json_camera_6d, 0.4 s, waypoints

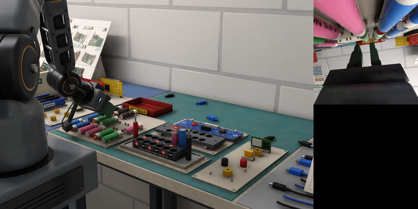R -150 16 1192, 50 42 76, -77 -18 61, 22. Base. Camera 1213, -1 -96 -29
{"arm": {"position": [-0.150, 0.016, 1.192], "rotation": [-0.396, 0.889, -0.230, -0.769, -0.184, 0.612], "gripper": 0.022}, "base": [0.000, 0.000, 0.000]}

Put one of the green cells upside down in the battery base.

{"arm": {"position": [-0.151, 0.038, 1.200], "rotation": [-0.400, 0.888, -0.226, -0.764, -0.187, 0.618], "gripper": 0.022}, "base": [0.000, 0.000, 0.000]}
